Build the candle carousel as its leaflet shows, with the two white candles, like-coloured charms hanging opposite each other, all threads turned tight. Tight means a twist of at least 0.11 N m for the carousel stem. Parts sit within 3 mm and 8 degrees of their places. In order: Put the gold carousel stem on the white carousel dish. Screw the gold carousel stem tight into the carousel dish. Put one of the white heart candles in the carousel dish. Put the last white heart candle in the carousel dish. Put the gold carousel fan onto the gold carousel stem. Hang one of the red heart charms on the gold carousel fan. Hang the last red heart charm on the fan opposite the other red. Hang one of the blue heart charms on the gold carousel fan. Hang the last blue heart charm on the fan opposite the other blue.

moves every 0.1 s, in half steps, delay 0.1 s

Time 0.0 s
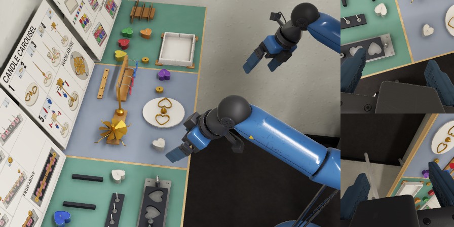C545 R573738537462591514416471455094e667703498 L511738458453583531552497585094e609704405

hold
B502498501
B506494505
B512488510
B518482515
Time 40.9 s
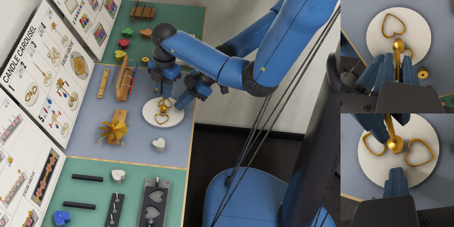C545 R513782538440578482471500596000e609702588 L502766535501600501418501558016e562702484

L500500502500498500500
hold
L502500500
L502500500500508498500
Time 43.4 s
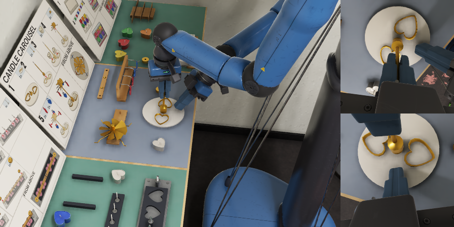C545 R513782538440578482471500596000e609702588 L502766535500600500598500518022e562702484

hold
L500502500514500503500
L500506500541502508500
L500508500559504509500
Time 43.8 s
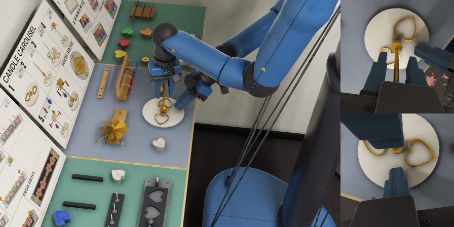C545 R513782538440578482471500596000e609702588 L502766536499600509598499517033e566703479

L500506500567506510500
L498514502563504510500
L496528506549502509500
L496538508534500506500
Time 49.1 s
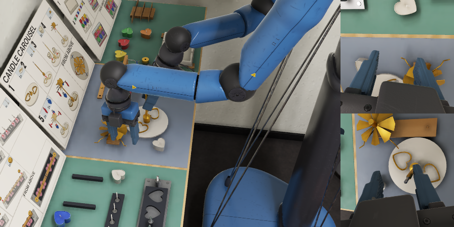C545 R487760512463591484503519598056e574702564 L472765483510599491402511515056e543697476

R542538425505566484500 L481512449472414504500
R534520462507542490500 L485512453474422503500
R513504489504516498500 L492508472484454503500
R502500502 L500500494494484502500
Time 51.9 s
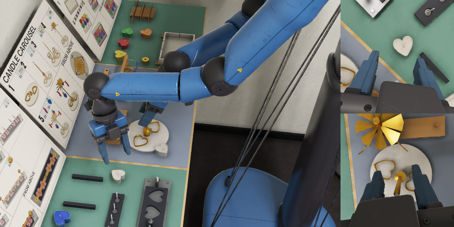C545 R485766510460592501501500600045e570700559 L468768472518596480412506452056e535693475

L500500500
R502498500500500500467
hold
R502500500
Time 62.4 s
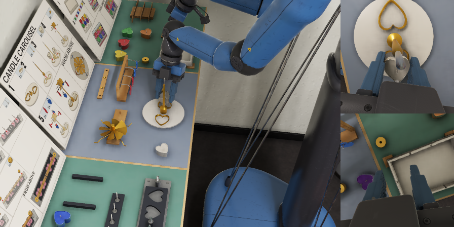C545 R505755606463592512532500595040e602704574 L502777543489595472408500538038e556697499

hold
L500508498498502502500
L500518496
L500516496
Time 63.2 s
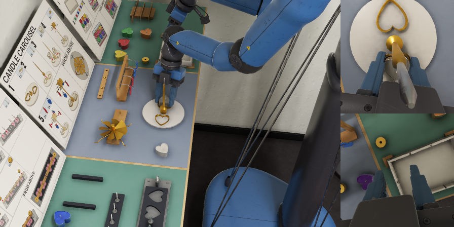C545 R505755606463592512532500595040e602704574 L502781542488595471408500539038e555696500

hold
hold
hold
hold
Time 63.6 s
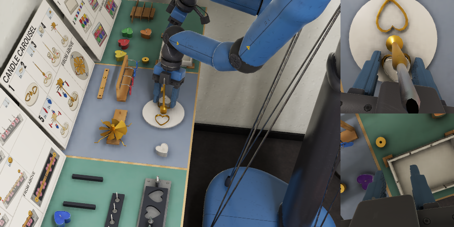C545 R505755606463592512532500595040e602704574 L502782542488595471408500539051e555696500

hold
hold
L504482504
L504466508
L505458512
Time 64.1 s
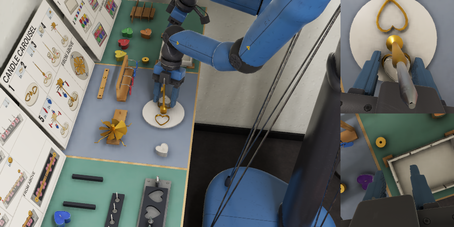C545 R505755606463592512532500595040e602704574 L502779543487595471408500539051e556697500

L509458510504506500500
L520472495514532499500
L531488476524558501506
L539492452524574503500
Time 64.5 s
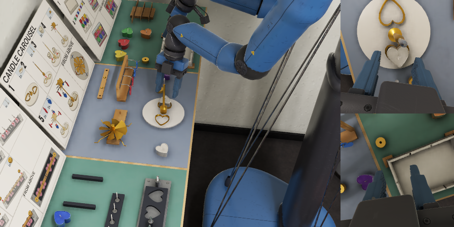C545 R505755606463592512531500595040e602704574 L505772543484597481416496554051e565702488

L542492433518582505500
L539492418510584507500
L533494406503584510500
L522496401495580512500
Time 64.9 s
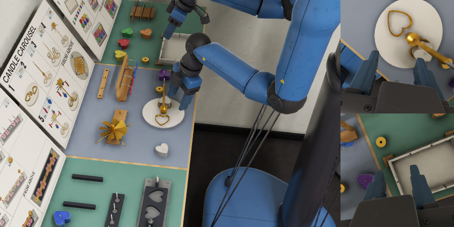C545 R505755605463592512531500595040e602704574 L514769527476597506463485592057e585704464

L514496397489574515500
L502496402487568515500
L489498412487562515500
L479500421489558515500
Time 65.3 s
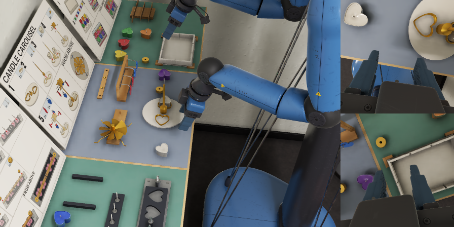C545 R505755606463592512531500595040e602704574 L516768506472595514519491598057e602701458

L466502430493556514500
L457504442497552516500
L460504462499540514500
L469502478501526510500
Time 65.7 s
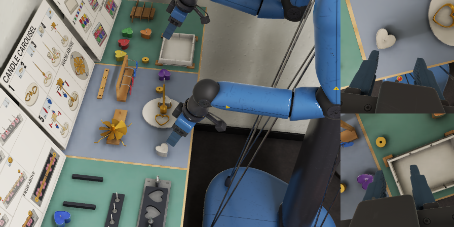C545 R505755606463592512532500595040e602704574 L508769492468592523557499582057e604701467

L479500489502516506500
L492500494500508502500
L496500498
hold
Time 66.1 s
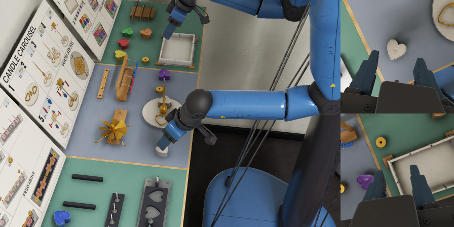C545 R505755605463592512532500595040e602704574 L504769490468591527565500576057e602702468

hold
hold
L494518504
L488534509502500500500
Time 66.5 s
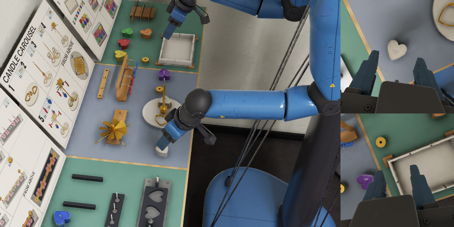C545 R505755606463592512532500595040e602704574 L504771490468591527565501576057e601702468

L489538511
L489534511
L488530509
L492526508
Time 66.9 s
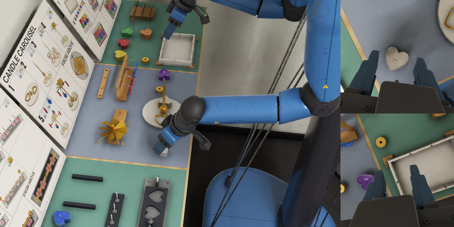C545 R505755606463592512532500595040e602704574 L501779492468591528565500576057e596703468

L492522506
L494518504
L496510504
L498502502
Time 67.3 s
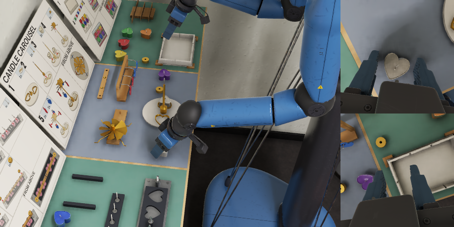C545 R505755606463592512532500595040e602704574 L499783494468591528565500576057e593703468

hold
L502498500500500500496
L500500500
hold
L500500500500500500496
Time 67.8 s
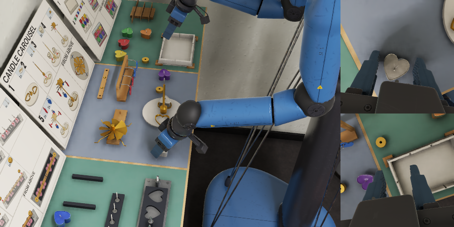C545 R505755606463592512532500595040e602704574 L499783494468591528565500576053e593704468

hold
L500498500500500500496
hold
L500500500500500500496
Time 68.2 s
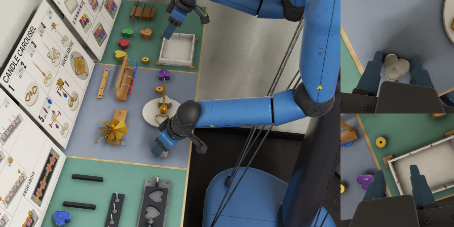C545 R505755606463592512532500595040e602704574 L499783494468591528565500576045e593703468

hold
L500500500500500500496
hold
L500500500500500500496
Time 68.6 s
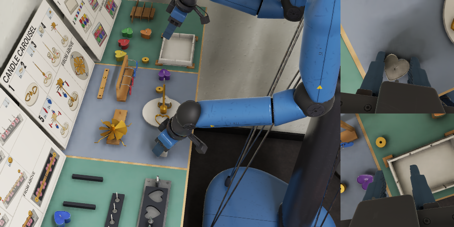C545 R505755606463592512532500595040e602704574 L499783494468591528565500576038e593704468

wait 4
L500484500
L500470500
L500460500
L500456506498506500500
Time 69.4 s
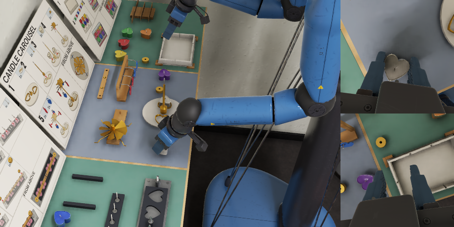C545 R505755606463592512532500595040e602704574 L499778494468591528565500576038e595703468

L500458538492526500500
L500466574486546503500
L497482596488556503500
L498500604496558500500
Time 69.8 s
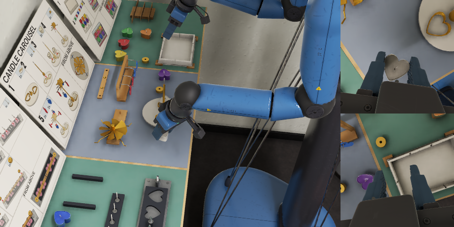C545 R505755605463592512532500595040e602704574 L500770505473592528582506557038e589704467

L499516594504554498500
L500524578508546496500
L501522554510534493500
L504518532510524493500
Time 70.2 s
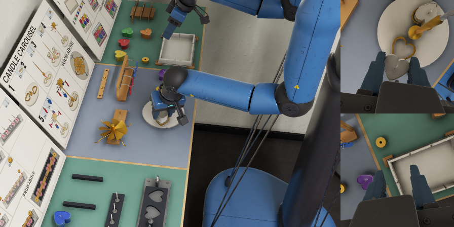C545 R505755606463592512532500595040e602704574 L500774524488592537597504523038e578705471

L503512516506514496500
L500506506504506498500
hold
L500500500
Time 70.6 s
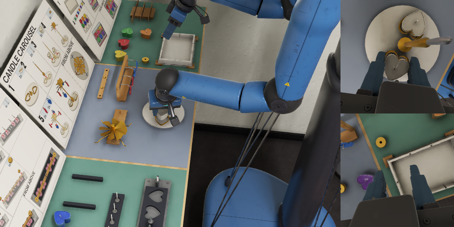C545 R505755606463592512532500595040e602704574 L500776527494590542599500514038e575705472

hold
hold
L500510500498502500500
L502520500
L502518500
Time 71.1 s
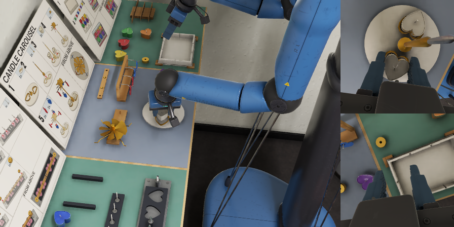C545 R505755606463592512532500595040e602704574 L500778527495591542599500513038e574705472

L500512500
L500510500
L500508500500500500513
L500504500
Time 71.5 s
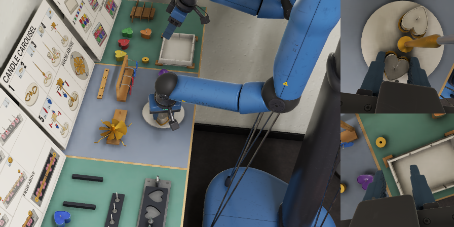C545 R505755606463592512532500595040e602704574 L500781527495591542599500513038e574704472

hold
hold
hold
hold
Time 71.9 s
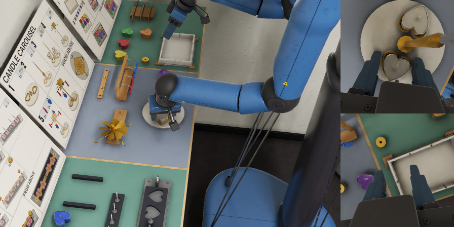C545 R505755606463592512532500595040e602704574 L500781527495591542599500513051e573704472

hold
hold
R489504477500498498500 L502484494
R475510447500494498494 L501468488
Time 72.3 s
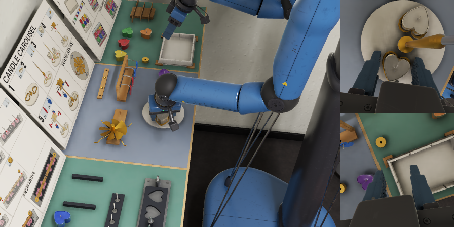C545 R504755605463592512531500595040e602704574 L500781527495591542599500513051e574705472

R461514420498492498500 L501460484
R452514401494490498500 L497454478498494502496
R448514391494490498500 L474446463490464505500
R445514387494488498500 L445436449484432507500
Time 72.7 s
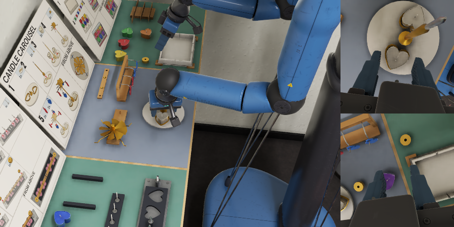C545 R495759586464593508525501597036e594705577 L499771523491591539598501519051e579705470

R445514387494488498500 L424436440490416505500
R448516391494490496500 L412440439498412504496
R453520407498490492500 L411454445506416502500
R458522424501490490500 L417472455510424501496
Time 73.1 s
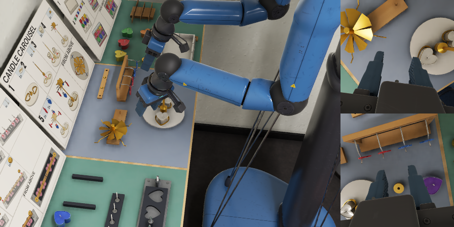C545 R483762562466594503518504598034e579704574 L482757510469592522568506573043e575705471

R469522448501492490500 L436488468510440503500
R482520469502496492500 L457498478508458506496
R493512486502498494500 L475500489504474504500
R498504494502498496500 L490500497502486502496
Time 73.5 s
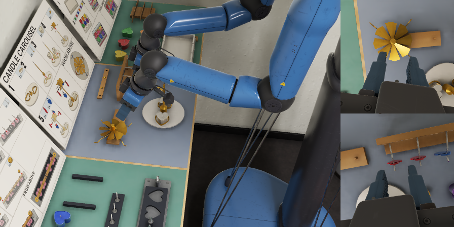C545 R477767552473596503513500599034e569701571 L469755503460590514533500594035e570704473

R500502498 L498500498500494502500
hold
hold
L488520503
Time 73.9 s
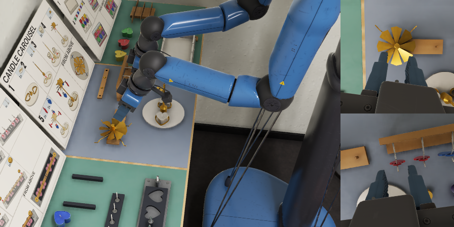C545 R477768552474597504513500599034e568701570 L469755503458590512528500596031e570704473

R498502500 L478540505
R490518503 L476546505
R482536505 L478542505
R482538505 L482534505
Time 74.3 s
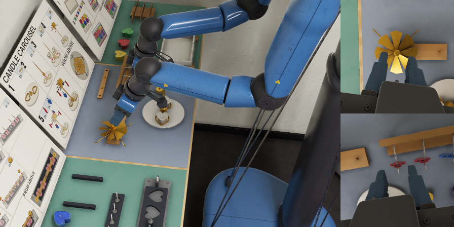C545 R475771552474597504513500599034e566700570 L464764504458590512529500596031e564703474

R484530503 L488528503502500500500
R488524503 L492522502
R492520500 L494518502
R496512500 L498512502
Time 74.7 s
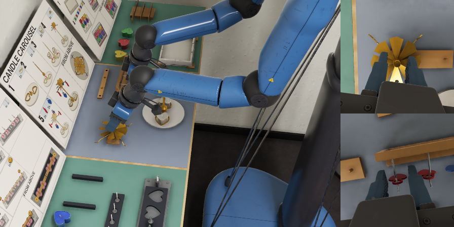C545 R472778553475597504513500599034e561699569 L461770505458590513529500596031e561703475

L500504500
hold
R502498500498500500497 L500498500500500500497
hold
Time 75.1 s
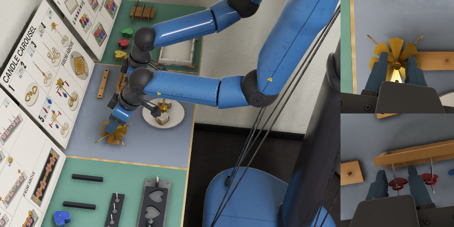C545 R471779553474597503513500599034e561699569 L461771505458590513529500596031e561703475

R500500500
L500500500
L500500500500500500497
R500500500500500500497
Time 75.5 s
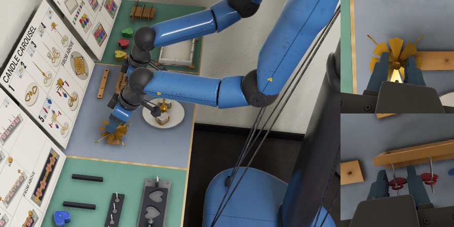C545 R472779553474597503513500599031e561699569 L461771505458590513529500596024e561703475

L500500500500500500497
R500500500500500500497
L500498500500500500497
hold
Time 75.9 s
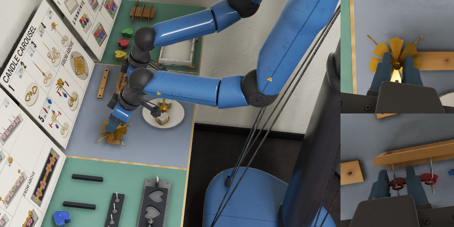C545 R471779553474597503513500599028e561699569 L461771505458590513529500596018e561703475

L500500500500500500497
hold
L500500500500500500497
hold
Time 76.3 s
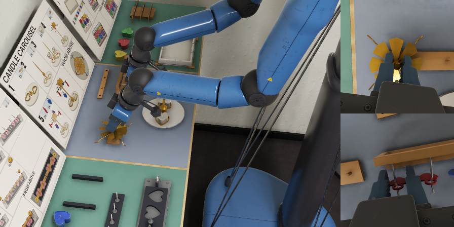C545 R471779553474597503513500599028e561699569 L461771505458590513529500596012e561703475

L500500500500500500497
hold
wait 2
R504496500
R508490500 L500496500
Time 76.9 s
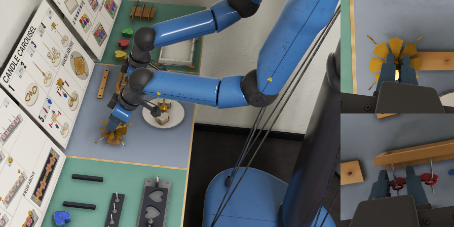C545 R472779553474597503513500599028e561699569 L461771505458590513529500596011e561703475

R514486497 L500484500
R520484497 L500470500
R524484497 L502462500
R526486499500494500500 L506458504498502500500
